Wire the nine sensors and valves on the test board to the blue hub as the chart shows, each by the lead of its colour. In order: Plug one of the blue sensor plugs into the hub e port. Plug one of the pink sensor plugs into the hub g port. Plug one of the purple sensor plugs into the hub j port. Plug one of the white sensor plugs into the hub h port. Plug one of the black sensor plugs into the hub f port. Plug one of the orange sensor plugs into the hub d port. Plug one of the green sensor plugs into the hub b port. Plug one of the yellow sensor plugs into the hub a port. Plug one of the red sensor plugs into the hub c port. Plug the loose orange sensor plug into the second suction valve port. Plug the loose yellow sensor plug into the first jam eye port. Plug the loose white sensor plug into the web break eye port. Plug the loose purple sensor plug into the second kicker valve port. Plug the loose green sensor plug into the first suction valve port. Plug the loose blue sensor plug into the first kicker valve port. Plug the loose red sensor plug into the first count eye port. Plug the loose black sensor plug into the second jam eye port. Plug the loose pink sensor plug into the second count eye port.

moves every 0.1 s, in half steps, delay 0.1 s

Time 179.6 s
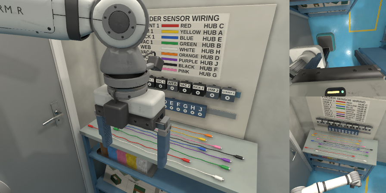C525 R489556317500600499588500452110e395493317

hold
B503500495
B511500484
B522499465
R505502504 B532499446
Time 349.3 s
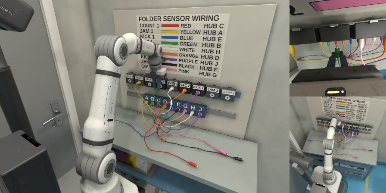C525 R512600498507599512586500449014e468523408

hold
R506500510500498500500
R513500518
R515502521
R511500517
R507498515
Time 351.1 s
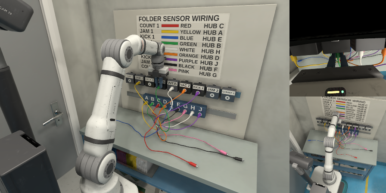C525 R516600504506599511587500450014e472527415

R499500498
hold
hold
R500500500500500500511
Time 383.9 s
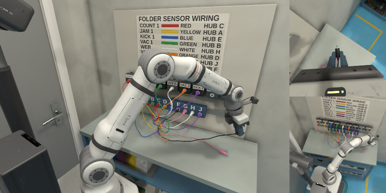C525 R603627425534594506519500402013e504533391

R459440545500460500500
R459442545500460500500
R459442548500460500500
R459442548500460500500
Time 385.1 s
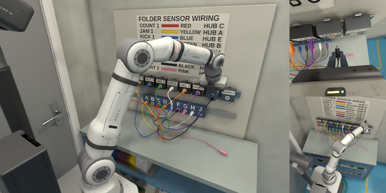C525 R579598456519594528584499446013e488525393

R497510518
R501506507500498500500
hold
hold
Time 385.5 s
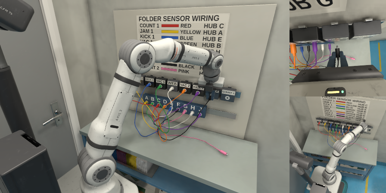C525 R578600460517594529586500450013e490526395

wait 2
R506500508
R513502515498500501500
R513502518
R509500516
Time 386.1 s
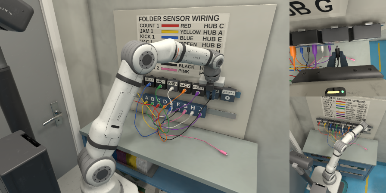C525 R580600462516594529586500450013e491527397

R507498515
R511500517
R511500517
R511500519
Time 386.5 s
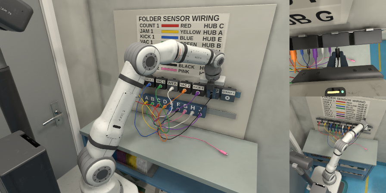C525 R581600465516595528586500450013e494529399

R514500522
R514500522
R513500518
R511500517
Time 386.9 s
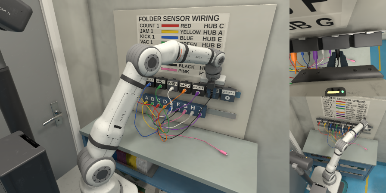C525 R582600466515595527586500450013e495530401

R507500512
R504502505
R501502502
R500502497
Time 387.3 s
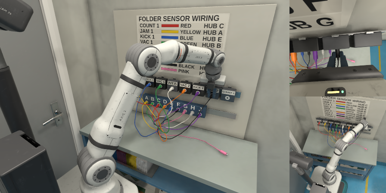C525 R582600466516595528586500450013e495530400

R499500496
hold
hold
R499500496498500501511
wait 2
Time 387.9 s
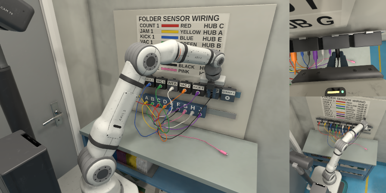C525 R582600466516594529586500450013e494529399

hold
R500500500
hold
R499496498
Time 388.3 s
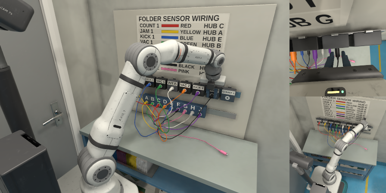C525 R582600465516595528586500450024e494529399

R498486494500502500500
R501474486500508500500
R505462475498516501500
R510458463497526503500
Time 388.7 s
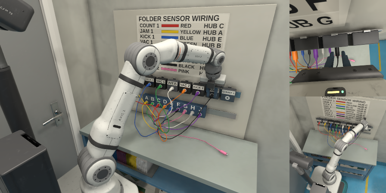C525 R581597464517595528585500448024e493529399

R514462452497534503500
R520476444495538504500
R525492440495538504500
R529506441495538504500
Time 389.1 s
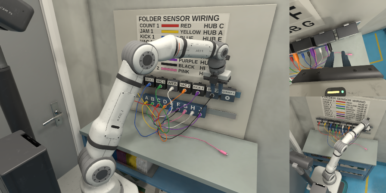C525 R584590455520595522572501430024e492527396

R529518444497538505500
R529528447497540505500
R527538451497540505500
R524546457498538504500
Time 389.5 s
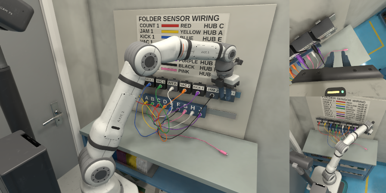C525 R591593443522597513550501413024e494528394

R522552461498538504500
R521554466498538504500
R521556469497538505500
R521558472498538507500
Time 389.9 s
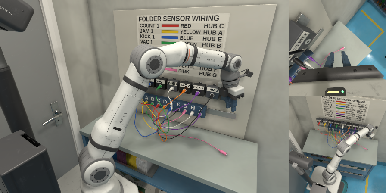C525 R595603435521597506524501403024e499530393

R518558475500538506500
R516560476501538504500
R512560477501540504500
R512562480500540506500
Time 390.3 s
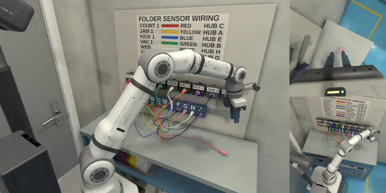C525 R599616429518598500496501400024e505534394

R507562484500538506500
R502564487501538504500
R497564490501538504500
R492564494502538506500
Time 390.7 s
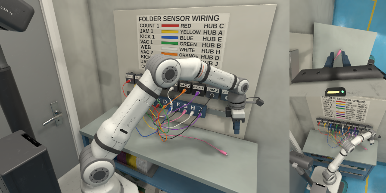C525 R601629426514599496468500405024e511539395

R487564500504538505500
R478560505504538505500
R471556512503538503500
R469550516503536503500
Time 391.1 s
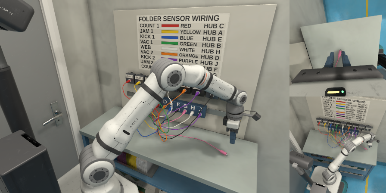C525 R598642425509599495444500417024e515543397

R467544517503532503500
R472532513503526503500
R481518511503518503500
R490508506
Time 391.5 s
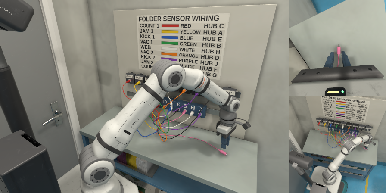C525 R592651428505600494426500433024e515544400

R496504501500502500500
hold
R500498500500500500500
hold
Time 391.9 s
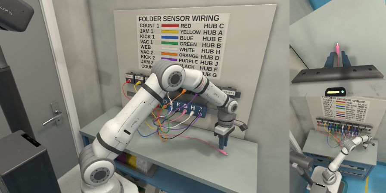C525 R590653429505600495423500436024e515544400

hold
hold
R502508499500502500500
R503518497
R503532497500504500500
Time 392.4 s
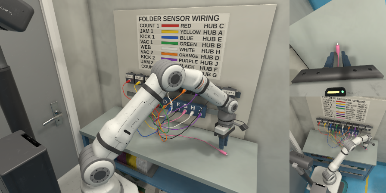C525 R590653429504600495423500436024e515544400

R503538497500504500500
R502532499
R502520499
R499510498
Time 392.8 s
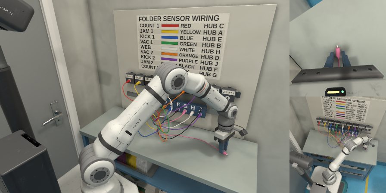C525 R591660429504600495422500438024e518548401

hold
hold
R500498500500500500476
hold
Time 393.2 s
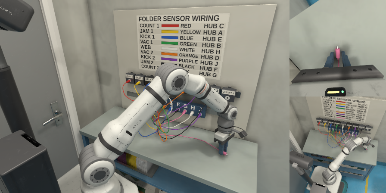C525 R591661429504600495422500438024e519548401

hold
hold
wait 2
R500490500500498500500
R503480497500494500500
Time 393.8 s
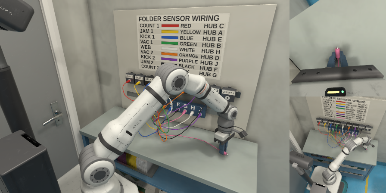C525 R591661429504600495422500438014e519548401

R509464495500486500500
R514454491500478500500
R521452488500468500500
R527454485500462500500
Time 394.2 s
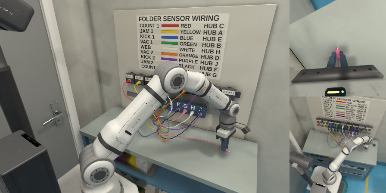C525 R592655428505600495428500431014e517546400

R530458485500460500500
R525456489500460500500
R519454495500460500500
R514450501500460500500
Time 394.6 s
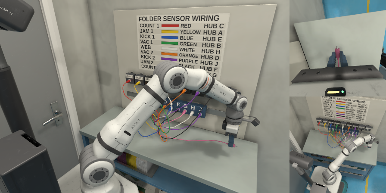C525 R598645425506600497450500413014e517545397

R506448508500460500500
R500448513500462500500
R494450515500462500500
R494450518500460500500
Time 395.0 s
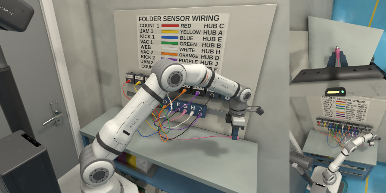C525 R600635426506600498476500403014e515542396

R493450519500460500500
R491450521502460499500
R491452521502460499500
R490450519500460500500
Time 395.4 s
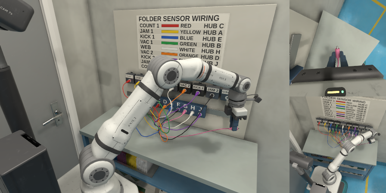C525 R598625430507600501505500400014e511540396

R490450519500460500500
R490452519500460500500
R490450519500460500500
R490450522500460500500
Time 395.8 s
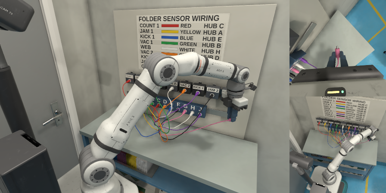C525 R596615434507600503534500406014e508537396

R490452522500460500500
R491452521500460500500
R491452521500462500500
R491454523500462500500
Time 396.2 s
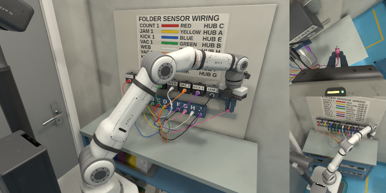C525 R594604439506600504559500419014e507536397

R495464531500460500500
R498478535500460500500
R503500537500468500500
R507512533500476500500
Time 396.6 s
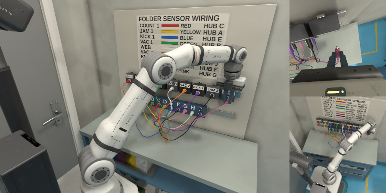C525 R593597445504600506579500439014e507538400

R507518523500486500500
R506516513500492500500
R502508506
hold
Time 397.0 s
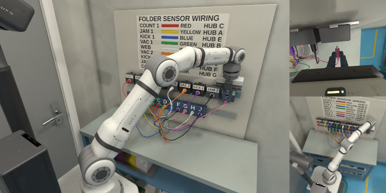C525 R594600450503600506586500449014e510541403

hold
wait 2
R508500509502500499500
R513500518503500497500
R514500522
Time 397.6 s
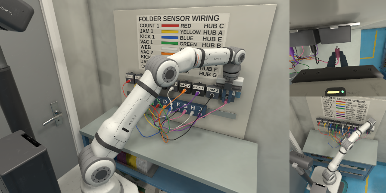C525 R595600451504600507586500450014e511542403

R510498518
R510498515
R511500517
R511500519
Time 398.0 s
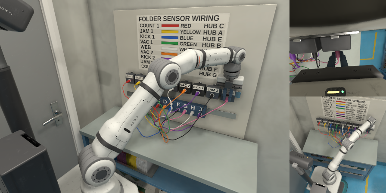C525 R597600455504600507586500450014e513545406

R512500521
R515500524
R515500524
R512500521
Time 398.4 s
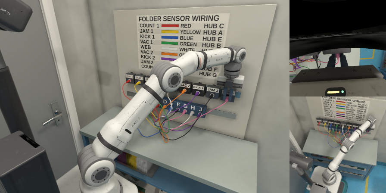C525 R598600456503600506586500450014e516549408

R511502519
R509502514
R504502507
R503502503
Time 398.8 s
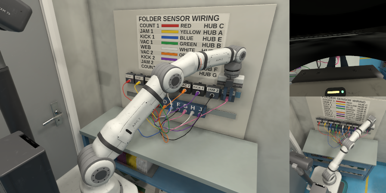C525 R598600456503600505586500450014e516549408

R500502500
hold
hold
R499500498
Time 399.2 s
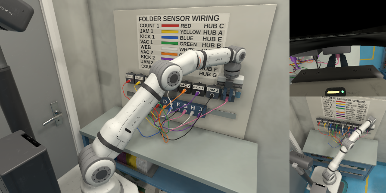C525 R598600456504600507586500450014e514546407

R497500497
hold
hold
R497500497500500500511
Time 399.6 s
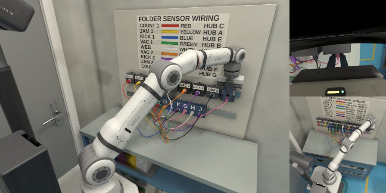C525 R598600456505600508586500450014e514546406

hold
hold
hold
hold
R500492497
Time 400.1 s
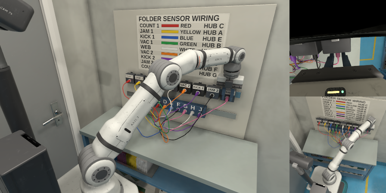C525 R598600456505600508586500450025e513545406

R496482493500500500540
R490462485500500500540
R484446474500500500540
R476436460500500500540
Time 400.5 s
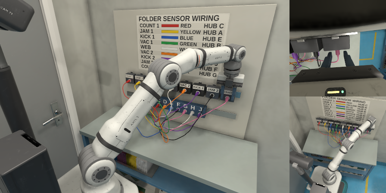C525 R597597454505600508586500450042e513544405

R468436446500500500540
R458442431500500500540
R453454422500500500540
R450470416500500500532
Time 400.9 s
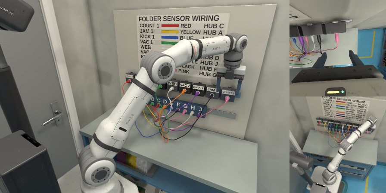C525 R591584444505600508586500450078e505535398

R449480415
R450488416
R451492421
R460496434
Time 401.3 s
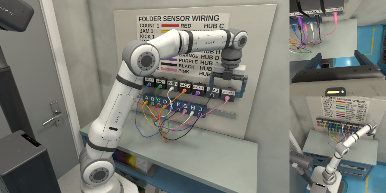C525 R581579426505600508586500450110e491525387

R469498448
R482500466498500501500
R490500482
R496498493
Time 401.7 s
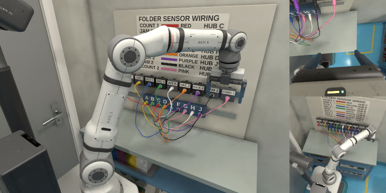C525 R574579415505600508586500450110e482521382

hold
hold
hold
hold
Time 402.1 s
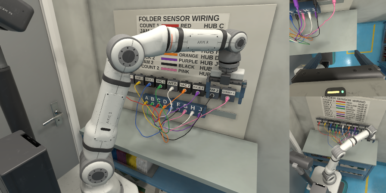C525 R573578414504600508586500450110e482520381

hold
hold
hold
hold
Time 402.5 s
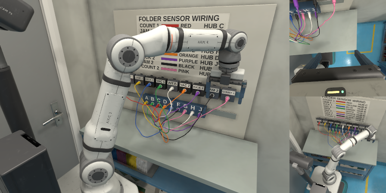C525 R573578414504600507586500450110e482520382

hold
hold
hold
hold
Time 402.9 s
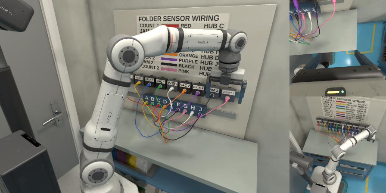C525 R573578414504600507586500450110e482520382

done
